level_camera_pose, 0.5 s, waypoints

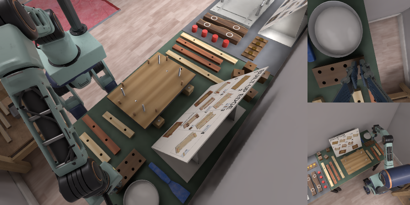R -169 655 31, 0 100 0, -65 0 -76, 9. Base. Camera 706, -4 87 49, 100 5 0
R458664258500600500435500424009 B500500500

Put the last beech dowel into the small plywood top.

R468649275500600500436500423000
